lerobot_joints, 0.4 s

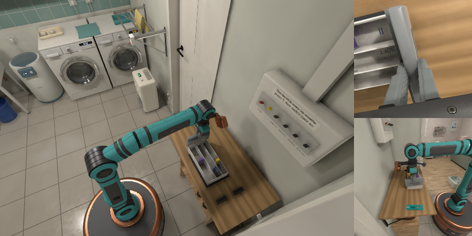R joints 16 1 90 0 93 4, 628 -159 126, -7 2 -100, 33 94 0, 15. Camera 119 -498 1066, 43 44 -79, 71 -71 -1
{"j1.pos": 15.8, "j2.pos": 0.7, "j3.pos": 90.1, "j4.pos": 0.4, "j5.pos": 93.0, "j6.pos": 3.6, "grip.pos": 13}

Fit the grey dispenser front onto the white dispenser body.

{"j1.pos": 15.6, "j2.pos": -0.2, "j3.pos": 91.9, "j4.pos": 0.1, "j5.pos": 91.9, "j6.pos": 3.8, "grip.pos": 0}
